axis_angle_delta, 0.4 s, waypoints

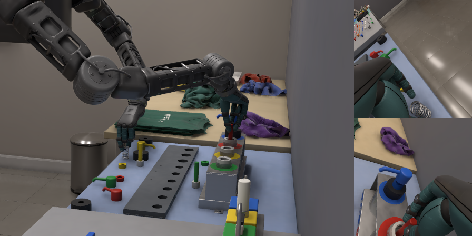R 597 73 163, 1 5 -100, 50 87 5, 4, tips 15 36 124, 25 55 126, 7 55 125, -10 43 56. L 241 163 45, 0 0 -100, 14 99 0, 22, tips 15 -21 124, 16 -73 125, 6 -43 74, -10 -40 66. Base. Camera 712 -1510 559, -17 96 -23, 98 19 4

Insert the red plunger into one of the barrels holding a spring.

right position: -0.1 -0.2 -1.4; rotation: 0.25 -0.96 0.14 0.1; gripper: 0.0; thumb: 0.3 1.5 -0.5; index: -0.3 -1.0 -0.4; middle: -0.1 -0.6 -0.3; ring: 0.0 0.0 0.0
left position: 0.0 0.0 -0.3; rotation: 0.68 -0.72 -0.07 0.1; gripper: 2.3; thumb: 0.0 0.0 0.0; index: 0.0 0.0 0.0; middle: 0.0 0.0 0.0; ring: 0.0 0.0 0.0
base: 0.0 0.0 0.0
